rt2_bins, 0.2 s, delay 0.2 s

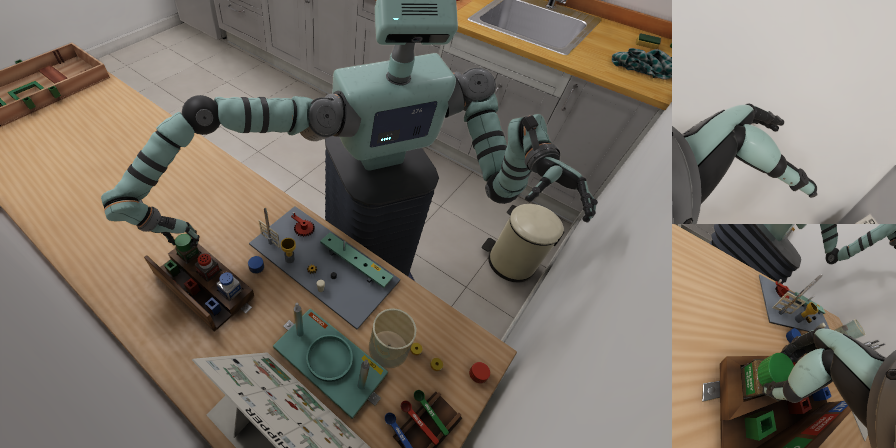R 168 -667 973, -1 0 -100, 25 97 0, 36, tips 13 15 105, 18 64 105, 4 63 105. L 589 59 1339, 68 -72 -13, -74 -67 -11, 81, tips 13 10 103, 18 -89 104, 3 -89 105. Base. Camera 930 -497 1896, -59 21 -78, 31 95 2

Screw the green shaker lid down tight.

0 128 128 128 128 127 49 187 128 128 128 128 128 128 128 128 128 128 128 128 128 128 128 0 128 128 128 128 128 128 128 128 128 128 128 128
